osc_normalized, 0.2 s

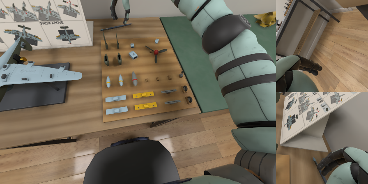R 714 -33 904, -14 17 -98, 66 75 4, 37, tips 13 16 104, 20 66 105, 5 65 105. L 147 556 768, -21 -1 -98, -15 -99 4, 81, tips 13 10 103, 18 -89 104, 3 -90 105. Base. Camera 250 -14 1155, 40 -13 -91, -17 -98 7

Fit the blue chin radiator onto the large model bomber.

[-0.105, -0.030, 0.035, -0.031, -0.027, 0.224, 0.11, 0.000, -0.004, -0.003, 0.000, -0.011, -0.003, 0.000, 0.005, -0.003, 0.000, 0.000, 0.000, 0.000, 0.000, 0.000, -1.00, 0.000, 0.000, 0.000, 0.000, 0.000, 0.000, 0.000, 0.000, 0.000, 0.000, 0.000, 0.000]
